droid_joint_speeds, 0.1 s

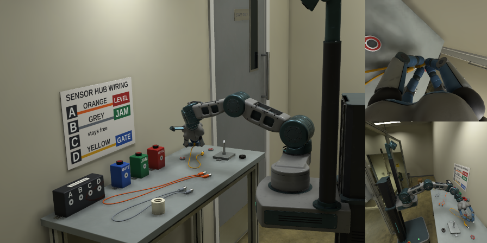R joints 98 -82 62 52 50 30 69, 534 -541 70, 12 -72 -69, -61 -60 52, 10, tips 0 -19 157, 9 0 159, 0 9 160, -20 0 157. Torso joints 577. Base. Camera 34 1632 683, 24 -94 -22, -97 -24 -4

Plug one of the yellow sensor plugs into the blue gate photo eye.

[-1.09, 1.15, -0.87, 1.23, -0.17, -0.29, 0.23, 1.00, 0.000, 0.026, -0.017, -0.020, 0.000, -0.015, 0.000, -0.020, -0.015, 0.021, 0.000, -0.006, 0.000, 0.000, 0.000, 0.00]
